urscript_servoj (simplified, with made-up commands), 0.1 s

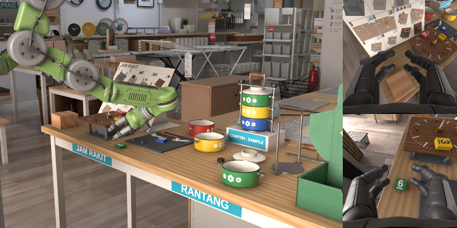R joints 30 -19 68 30 99 -138 23, 407 -185 63, -3 82 -58, 100 4 0, 50, tips 18 -33 147, 18 33 146, -18 33 146, -18 -33 147. L joints 24 -25 71 59 81 -104 56, 560 204 197, 53 -59 -62, -74 -67 0, 21, tips 18 18 147, 18 -18 147, -18 -18 147, -18 18 147. Torso joints 764. Base. Camera -736 -1157 462, 82 53 -22, 54 -84 0
right: servoj([0.5249, -0.3397, 1.1800, 0.5232, 1.7311, -2.4089, 0.4009])
right: rq_move(154)
right: set_thumb([0.018, -0.033, 0.147])
right: set_index([0.018, 0.033, 0.146])
right: set_middle([-0.018, 0.033, 0.146])
right: set_ring([-0.018, -0.033, 0.147])
left: servoj([0.4191, -0.4394, 1.2432, 1.0331, 1.4166, -1.8093, 0.9709])
left: rq_move(213)
left: set_thumb([0.018, 0.018, 0.147])
left: set_index([0.018, -0.018, 0.147])
left: set_middle([-0.018, -0.018, 0.147])
left: set_ring([-0.018, 0.018, 0.147])
set_torso([0.764])
set_base([0.000, 0.000, 0.0000])

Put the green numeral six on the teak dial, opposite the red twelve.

right: servoj([0.4901, -0.2791, 1.1670, 0.4763, 1.7304, -2.4694, 0.3936])
right: rq_move(176)
right: set_thumb([0.018, -0.025, 0.145])
right: set_index([0.018, 0.023, 0.144])
right: set_middle([-0.018, 0.023, 0.144])
right: set_ring([-0.018, -0.023, 0.145])
left: servoj([0.4187, -0.4382, 1.2425, 1.0322, 1.4161, -1.8086, 0.9705])
left: rq_move(212)
left: set_thumb([0.019, 0.018, 0.146])
left: set_index([0.018, -0.019, 0.146])
left: set_middle([-0.018, -0.019, 0.146])
left: set_ring([-0.018, 0.018, 0.146])
